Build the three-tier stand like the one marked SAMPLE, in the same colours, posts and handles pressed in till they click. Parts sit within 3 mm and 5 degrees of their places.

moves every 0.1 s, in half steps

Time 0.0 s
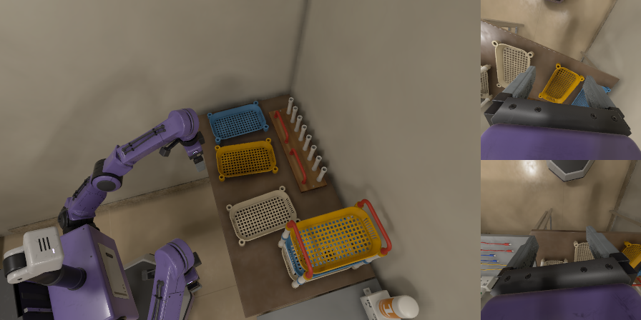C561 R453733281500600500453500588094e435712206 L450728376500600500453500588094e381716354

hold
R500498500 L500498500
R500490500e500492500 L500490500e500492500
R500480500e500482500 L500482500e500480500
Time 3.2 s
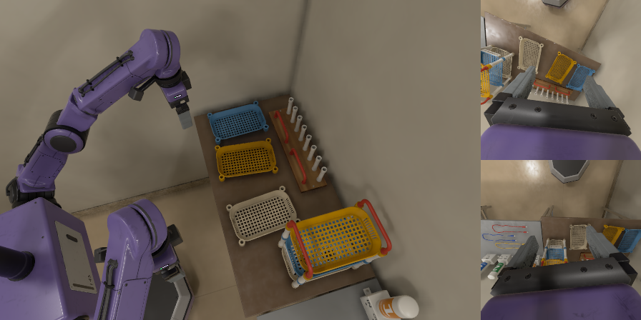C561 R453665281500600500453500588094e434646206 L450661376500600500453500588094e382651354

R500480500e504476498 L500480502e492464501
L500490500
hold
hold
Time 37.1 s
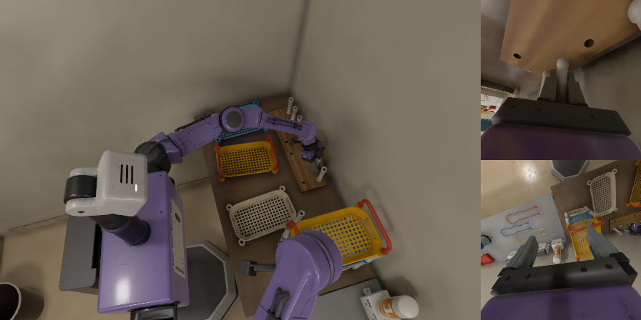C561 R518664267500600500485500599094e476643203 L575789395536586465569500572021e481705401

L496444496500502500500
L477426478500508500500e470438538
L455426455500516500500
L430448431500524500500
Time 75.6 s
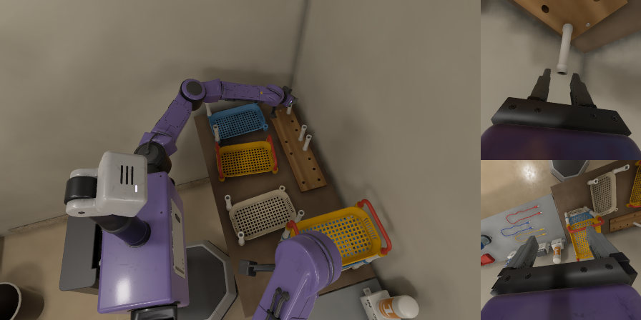C561 R517663267500600500485500599094e475643204 L551769478550570552428500569040e448701426

L518594520
L516596516500502500500
L509588511
L505570506e533546474
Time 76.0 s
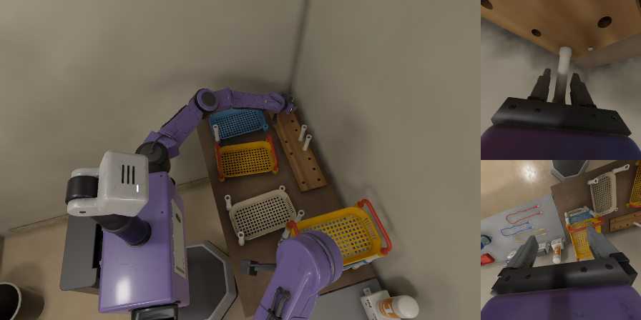C561 R518664268500600500485500599094e475643203 L554786481550570551428500570040e457708421

L500552502
L500530500
L500514500
hold
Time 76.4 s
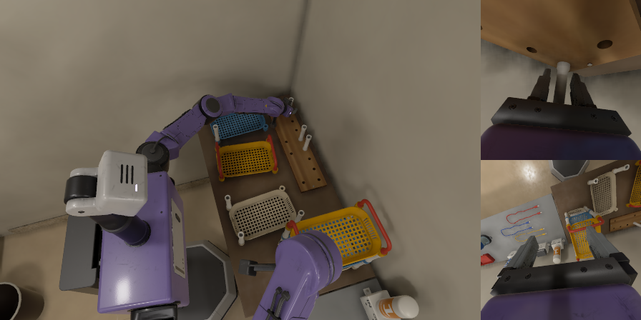C561 R518664268500600500485500599094e475643203 L554791481550570551428500570040e460713418

hold
hold
L498498500500500500460
hold
hold
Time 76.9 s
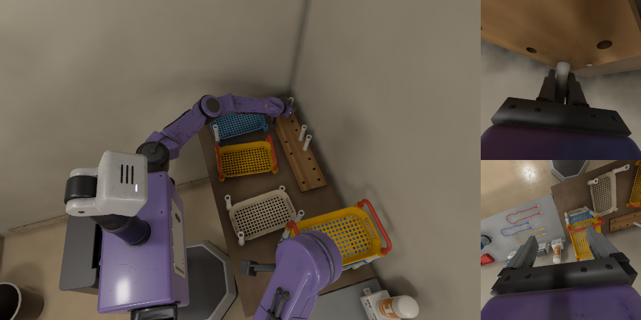C561 R518664267500600500485500599094e475643203 L553791481550570551428500570021e460713418

hold
L500484500
L500454498
L486430487
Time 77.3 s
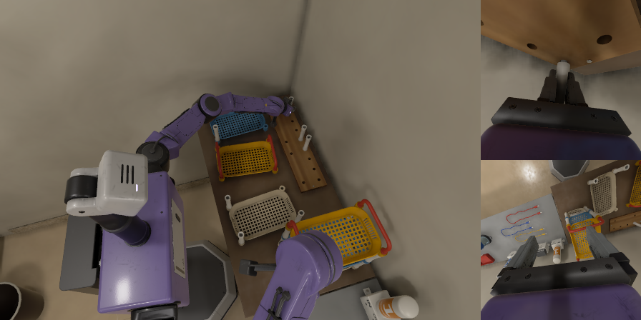C561 R518664268500600500485500599094e475643203 L554789481550570551428500570021e459711420

L460422468
L431436445
L409460428
L398480419
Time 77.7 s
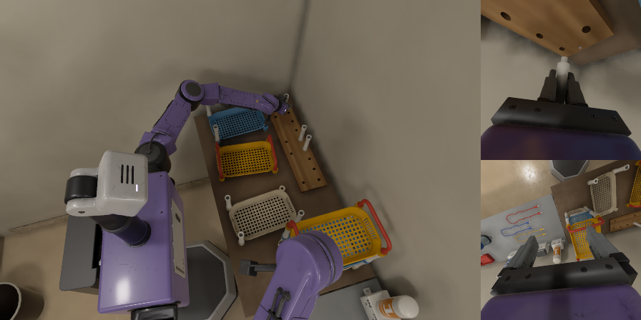C561 R518664267500600500485500599094e475643203 L544777473550569552428500570021e442702428

L396490417
L407494422
L422494434
L447498456
